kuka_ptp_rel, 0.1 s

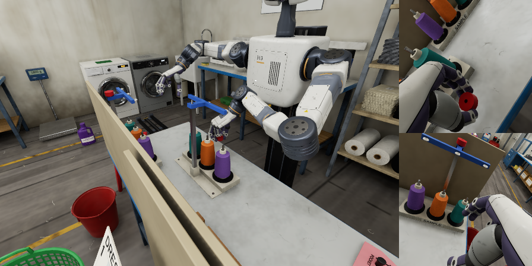R joints 41 92 -37 140 -126 57 -105, 459 -302 238, 25 22 -94, 96 -18 21, 73, tips 15 3 124, 24 91 126, 6 91 125, -10 40 66, -22 39 59. L joints 66 18 -95 131 27 -92 84, 353 -49 67, 0 0 -100, -90 44 0, 24, tips 15 -26 125, 24 -65 125, 6 -65 125, -10 -40 60, -21 -40 54. Torso joints 657. Camera 857 556 535, -48 -73 -49, -82 57 -4

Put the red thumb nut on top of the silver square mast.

R: PTP_REL {A1 0.06, A2 0.04, A3 0.06, A4 0.01, A5 0.13, A6 0.03, A7 -0.05}
L: PTP_REL {A1 0.71, A2 -1.64, A3 2.33, A4 0.40, A5 2.15, A6 -4.83, A7 3.14}
L: GRIP(9.5)
